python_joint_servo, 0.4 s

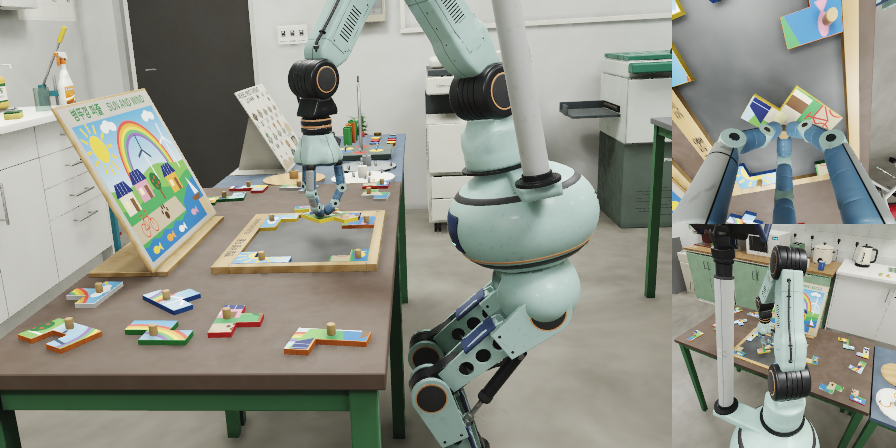R joints -39 18 117 -12 38 -86, 311 266 74, 0 -1 -100, -69 73 -1, 6, tips 0 -11 146, 9 6 146, -9 6 147. Torso joints 195. Base. Camera 142 1630 402, 10 -96 -26, -99 -9 -6
arm.servo_j([-0.681, 0.316, 2.035, -0.202, 0.659, -1.494])
arm.gripper.move(0.006)
arm.move_thumb(0.000, -0.011, 0.146)
arm.move_index(0.009, 0.006, 0.146)
arm.move_middle(-0.009, 0.006, 0.147)
torso.move(0.195)
base.move(0.000, 0.000, 0.000)

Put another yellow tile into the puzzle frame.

arm.servo_j([-0.863, 0.477, 1.780, -0.202, 0.768, -2.006])
arm.gripper.move(0.000)
arm.move_thumb(0.000, 0.004, 0.138)
arm.move_index(-0.009, -0.005, 0.133)
arm.move_middle(0.010, -0.006, 0.133)
